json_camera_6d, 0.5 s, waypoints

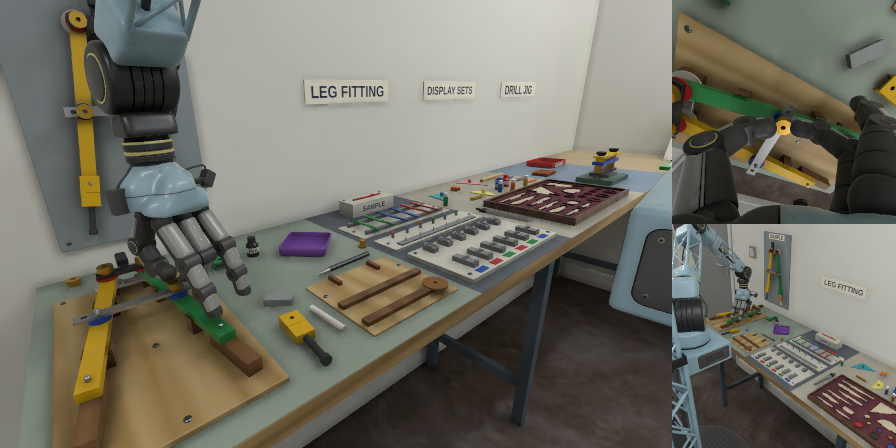R -233 85 513, 6 95 31, 89 9 -45, 16, tips 0 -21 157, 30 94 176, 0 18 159, -30 99 175. Camera 297, -4 -95 -33
{"arm": {"position": [-0.233, 0.085, 0.513], "rotation": [0.459, -0.302, 0.836, 0.887, 0.092, -0.453], "gripper": 0.016, "thumb": [0.000, -0.021, 0.157], "index": [0.030, 0.094, 0.176], "middle": [0.000, 0.018, 0.159], "ring": [-0.030, 0.099, 0.175]}}

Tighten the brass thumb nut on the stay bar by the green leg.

{"arm": {"position": [-0.235, 0.088, 0.510], "rotation": [0.298, -0.323, 0.898, 0.951, 0.026, -0.307], "gripper": 0.018, "thumb": [0.000, -0.023, 0.157], "index": [0.030, 0.094, 0.176], "middle": [0.000, 0.019, 0.159], "ring": [-0.030, 0.099, 0.175]}}
